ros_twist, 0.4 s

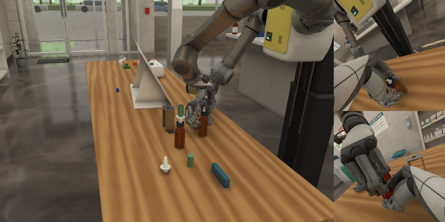R 494 243 54, -16 87 -47, 98 19 0, 31, tips 14 25 134, 25 71 135, 7 73 135, -11 71 131. L 493 243 104, 0 0 -100, 77 64 0, 35, tips 14 -24 134, 26 -76 136, 6 -76 135, -11 -44 71. Base. Camera 751 1196 500, -11 -92 -38, -99 12 1

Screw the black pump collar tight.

right_twist: {linear: {x: 0.000, y: 0.000, z: 0.000}, angular: {x: 0.00, y: 0.00, z: 0.00}}
right_gripper: {position: 0.016}
right_thumb: {thumb_x: 0.000, thumb_y: 0.000, thumb_z: 0.000}
right_index: {index_x: 0.000, index_y: 0.000, index_z: 0.000}
right_middle: {middle_x: 0.000, middle_y: 0.000, middle_z: 0.000}
right_ring: {ring_x: 0.000, ring_y: 0.000, ring_z: 0.000}
left_twist: {linear: {x: 0.001, y: 0.001, z: 0.000}, angular: {x: 0.00, y: -0.01, z: 0.26}}
left_gripper: {position: 0.035}
left_thumb: {thumb_x: 0.000, thumb_y: 0.000, thumb_z: 0.000}
left_index: {index_x: 0.000, index_y: 0.000, index_z: 0.000}
left_middle: {middle_x: 0.000, middle_y: 0.000, middle_z: 0.000}
left_ring: {ring_x: 0.000, ring_y: 0.000, ring_z: 0.000}
cmd_vel: {linear: {x: 0.000, y: 0.000}, angular: {z: 0.000}}
